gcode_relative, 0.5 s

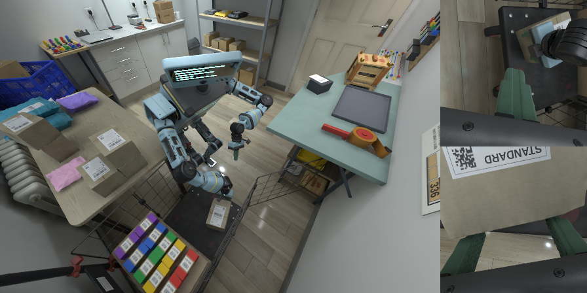R 524 -206 372, 3 -14 -99, -89 -45 3, 72. L 462 -14 626, 35 -42 -84, -17 -91 38, 0. Base. Camera 803 -523 1490, -44 46 -77, 74 68 -2

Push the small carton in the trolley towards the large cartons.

T1 G91 G1 X41.2 Y-70.1 Z-0.2 A0.2 B-3.3 C-2.5 S71.7
T2 G91 G1 X4.3 Y8.1 Z30.1 A0.0 B0.0 C0.0 S0.3
